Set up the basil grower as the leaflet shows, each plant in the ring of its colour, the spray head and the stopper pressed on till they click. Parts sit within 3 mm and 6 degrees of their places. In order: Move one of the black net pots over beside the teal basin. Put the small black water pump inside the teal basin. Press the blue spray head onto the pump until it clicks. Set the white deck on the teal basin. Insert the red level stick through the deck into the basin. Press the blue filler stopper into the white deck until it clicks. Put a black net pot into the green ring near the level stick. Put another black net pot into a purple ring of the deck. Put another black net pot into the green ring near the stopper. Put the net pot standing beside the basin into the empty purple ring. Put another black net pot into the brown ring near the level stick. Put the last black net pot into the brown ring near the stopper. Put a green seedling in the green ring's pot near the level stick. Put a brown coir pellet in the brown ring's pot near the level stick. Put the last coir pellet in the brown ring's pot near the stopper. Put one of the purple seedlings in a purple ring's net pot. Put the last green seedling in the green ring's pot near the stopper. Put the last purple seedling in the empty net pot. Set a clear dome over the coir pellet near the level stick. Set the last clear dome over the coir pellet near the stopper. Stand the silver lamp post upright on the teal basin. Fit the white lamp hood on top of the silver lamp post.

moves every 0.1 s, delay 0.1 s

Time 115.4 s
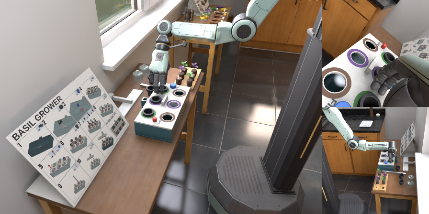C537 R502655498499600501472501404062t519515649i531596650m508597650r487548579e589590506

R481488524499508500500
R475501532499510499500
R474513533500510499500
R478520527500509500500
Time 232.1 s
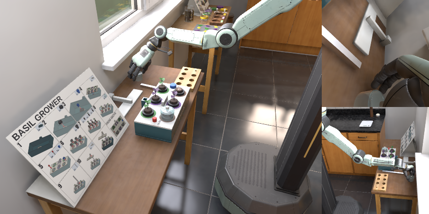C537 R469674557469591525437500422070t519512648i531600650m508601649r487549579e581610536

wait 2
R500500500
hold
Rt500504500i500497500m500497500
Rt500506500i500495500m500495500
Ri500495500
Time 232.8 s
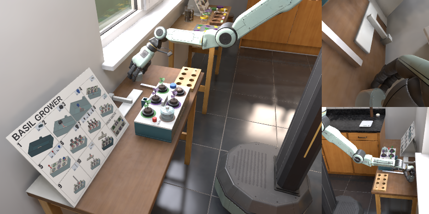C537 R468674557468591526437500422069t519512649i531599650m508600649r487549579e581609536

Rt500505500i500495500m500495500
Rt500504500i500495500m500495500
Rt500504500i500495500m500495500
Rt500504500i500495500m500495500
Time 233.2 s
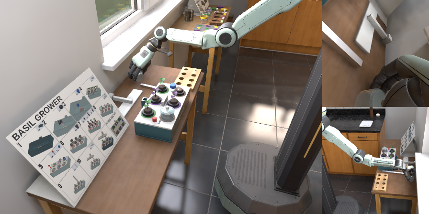C537 R468674557468591526437500422055t519519649i531593650m508594650r487549579e581609536

Rt500499500i500501500m500496500
Rt501501500i500499500m501500500
Rt501505500i500497500m500499500r500500499
Rt501510499i499495499m500498499r500500496
Rt501511499i499495499m500496499
R501495498i499495499m500496499r500500496
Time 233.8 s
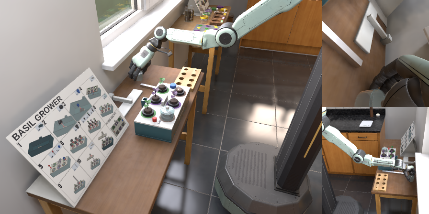C537 R468674557468591526437500422052t519519649i531591650m508591650r487549578e581609536

R504486495500501500500t500511499i500493499m500495499r500500497
R508480489500503500500r500500497
R513478483500504500500r500501497
R516478480500505500500
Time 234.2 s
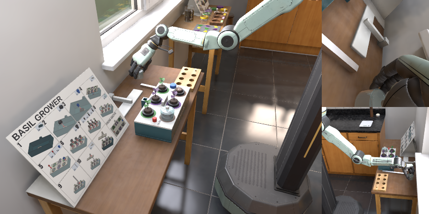C537 R470669555469591526436500423051t519520649i531590650m508590649r487549573e584613534

R519478476500506500500r500501497
R522477473500506499500
R524476470500506499500r500501497
R525475467500507500500
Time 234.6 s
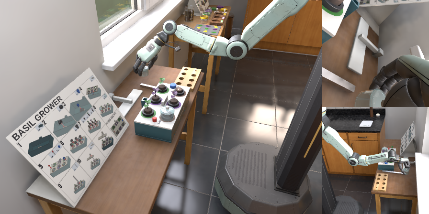C537 R479659544471591529429500429050t519520649i531590650m508590649r487550570e594622526

R527475465500507500500
R528474465500507499500
R528475464500508499500
R527476464500508499500
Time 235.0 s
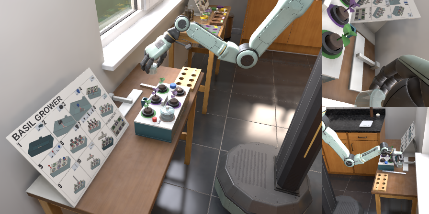C537 R491647530474591532422500437050t519520649i531590650m508590649r487551568e604629518

R528477464500507499500
R529478463500507499500
R529481463500507499500
R530485461500507499500
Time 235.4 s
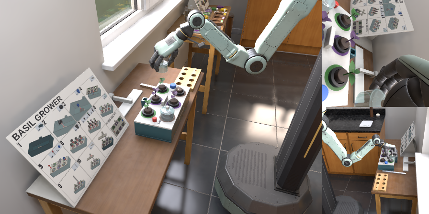C537 R504637514478591535415500447050t519520649i531590650m508590649r487551568e610632510

R531492461500508499500
R530503462500508499500
R525515468500507499500t502510498r500501499
R516526479500506500500
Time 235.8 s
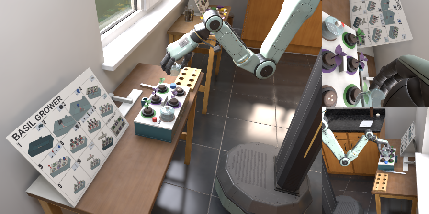C537 R516633499482591537410500456050t519520649i532590650m508590649r487551568e618635503

R508529490500504500500
R503524496500502500500
R501514499499501500500
R500506500
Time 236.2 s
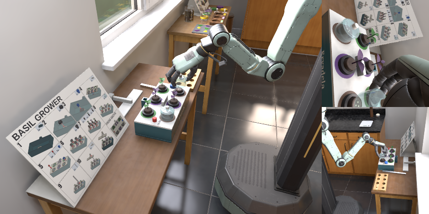C537 R523644491485591539407500463050t520520648i532590650m508590649r487552567e628637503

hold
hold
hold
R499504501496500498500
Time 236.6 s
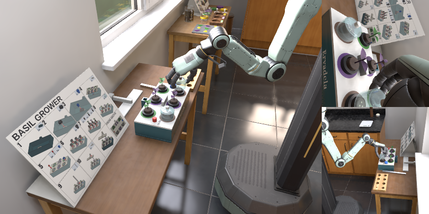C537 R523646491485591538407500464050t520520648i532590650m508590649r487552567e629637503

R498508501492500497500
R498511501493500498500
R500514501
R501514500
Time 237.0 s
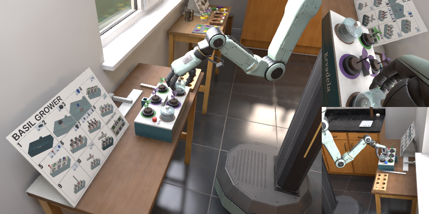C537 R522651491488595530407500464050t520520648i532590650m508590649r487552567e629637504

R500511500
R500506500
hold
R500500500t500510499
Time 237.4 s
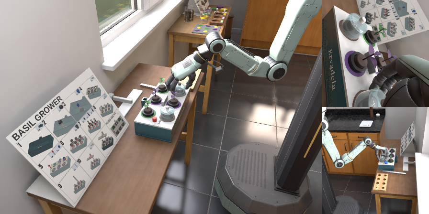C537 R522655491488595530407500464050t520520648i532590650m508590649r487552567e631637505

hold
Rt500508499i499496499m500497499
Rt500503500i500499500m500499500
Rt501500500i500501500m500501500
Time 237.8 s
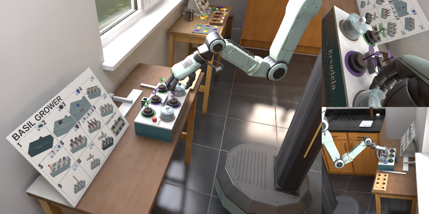C537 R522655491488595530407499464050t520520648i532590650m508590649r487552567e631637505

Rt500499500
Ri500501500m500501500
Rt500499500i500501500m500501500
Rt500497500i500503500m500503500
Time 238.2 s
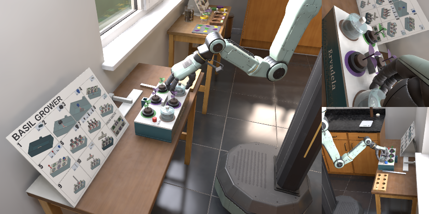C537 R522655491488595530407499464054t520519648i532591650m508591650r487552567e631637505

Rt500493500i500508500m500507500r500498504
Rt500493500i499508500m500508500r500497507
Rt500496500r500497509
Rr500499507
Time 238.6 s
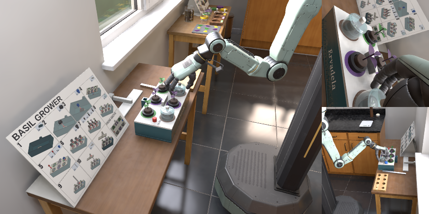C537 R522655491488595530407499464068t520512648i531599650m508599650r487549572e631637505

Rr500500505
R500499500r500500503
R500493500
R500486500r500500501
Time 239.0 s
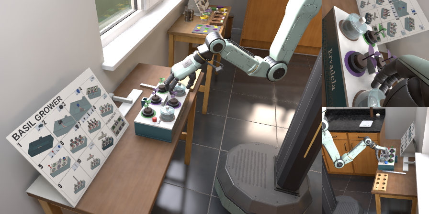C537 R522654491488595530407500464069t520512648i531600650m508600650r487549579e631637505

R500481500
R500479500
R500483500
R500489500
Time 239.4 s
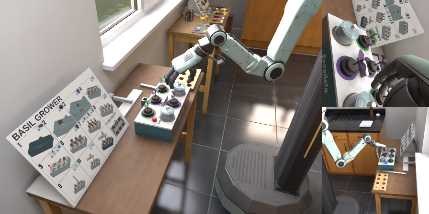C537 R522647491487595530407499464069t520512648i531600650m508600650r487549579e627637504

R500494500
hold
hold
hold
R495492506499497499500t500504500i500496500m500497500
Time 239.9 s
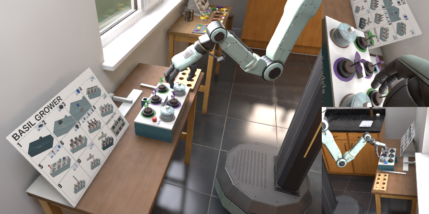C537 R522644491488595530407499464069t520512648i531600650m508600650r487549579e626636504

R488484513498493497500t500508500i500493500m500493500
R479484524496490495500t500511500i500490500m500490500
R470487535494487494500t500512500i500489500m500489500
R466490541494485494500t500510500i500489500m500489500
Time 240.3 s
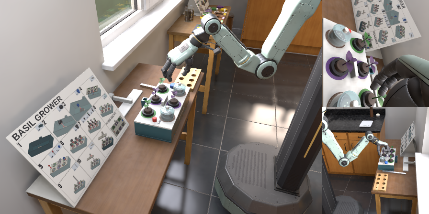C537 R517639496489596526411502455056t520519648i531594650m508594650r487549579e616634506

R465494542494485494500t500509500i500493500m500490500
R468499539494486495500t500503500i500495500m500495500
R470503536494487496500t500502500i500496500m500497500
R474510531495488496500t500499500i499500500m499500500
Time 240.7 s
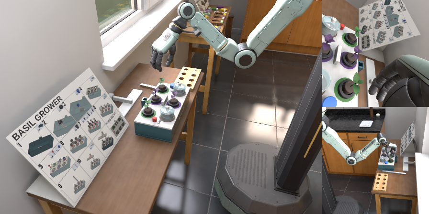C537 R504636512493598516422505437035t520529649i531583650m508582650r487549579e597625517

R478517525496489496500t500503500i500499500m500498500
R482522522496490496500t500501500i500499500m500499500
R486525517496490497500i500499500
R489529512496491497500t500504499i500497499m500498499r500500499
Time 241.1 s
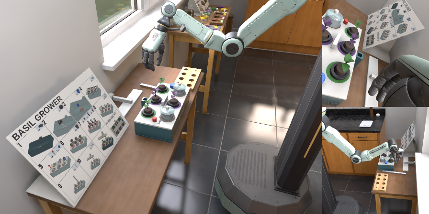C537 R492643526499600506438504422031t520531649i531581650m508580650r487549579e585616527

R491530509496491497500t500501500i500499500m501500500r500500501
R493530507497491497500t500503500i500499500m500499500r500499500
R496528504497492497500t500505499i500498500m500498500r500500498
R498527503497493498500t499500500i500501500m500501500r500500501
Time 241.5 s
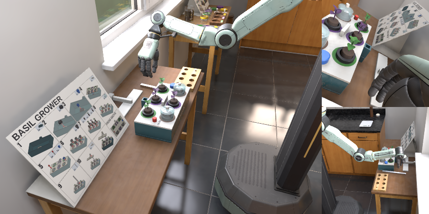C537 R489655530504600500449502414028t520533648i531579650m508579649r487549579e578608532

R499524502498493498500r500500501
R500519501499495499500
R500513501499498500500
R500506500
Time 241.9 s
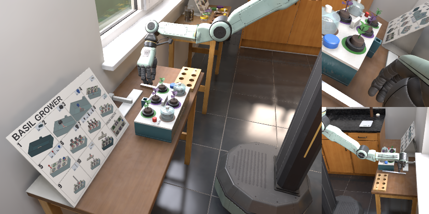C537 R488666531508600497459501409027t519533648i531580650m508580649r487548580e572600535

hold
hold
hold
R500510501
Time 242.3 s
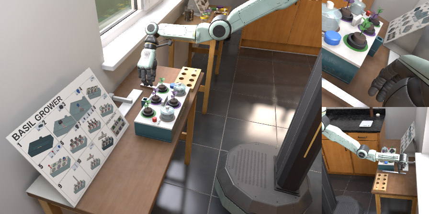C537 R488669531508600496459500409028t519533648i531580650m508580650r487548580e571600535

R500519501
R500518501
R500512500
R500505500
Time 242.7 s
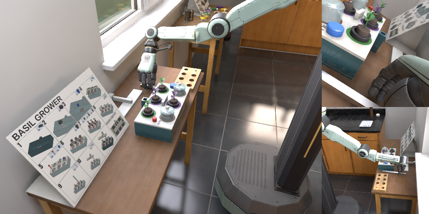C537 R488675531508600496459500409028t519533648i531580650m509580650r487548580e569597536

hold
hold
hold
Rt500503500i500497500m500497500
Rt500504500i500496500m500496500
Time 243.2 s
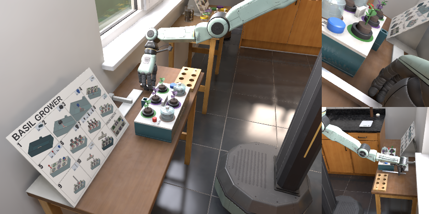C537 R488676531508600496459500409028t519533648i531580650m509580649r487548580e569597536

Ri500496500m500496500
Rt500503500i500496500m500496500
Rt500503500i500496500m500496500
Rt500503500i500495500m500496500
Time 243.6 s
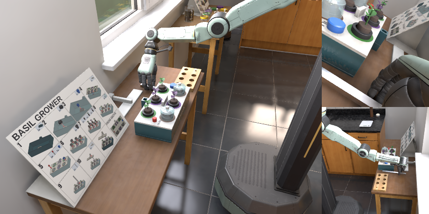C537 R488676531508600496459500409020t519537648i531576650m508576649r487548580e569597536

Rt500503500i500495500m500496500
Rt500503500i500495500m500495500
Rt500499500i500501500m500498500
Rt501506498i499497499m499498499r500500499
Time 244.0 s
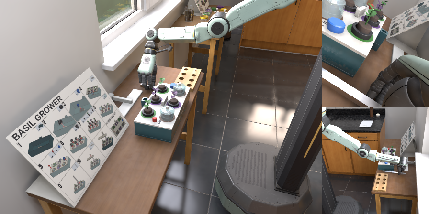C537 R488676531508600496459500409014t519539649i531572650m509572650r487548580e569597536

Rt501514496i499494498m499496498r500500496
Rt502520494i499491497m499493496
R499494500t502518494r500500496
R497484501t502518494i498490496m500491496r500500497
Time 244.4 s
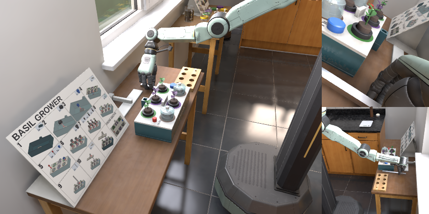C537 R488676531508600496459500409011t520541648i531571650m508571649r487548576e569597536

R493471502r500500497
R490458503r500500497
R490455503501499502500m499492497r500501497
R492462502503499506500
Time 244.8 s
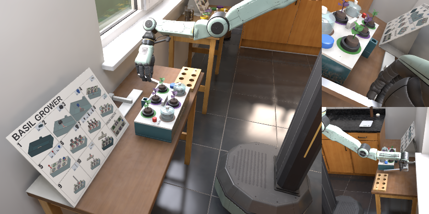C537 R484661532507600497460500409010t520541648i530570650m509571649r487548572e569596536

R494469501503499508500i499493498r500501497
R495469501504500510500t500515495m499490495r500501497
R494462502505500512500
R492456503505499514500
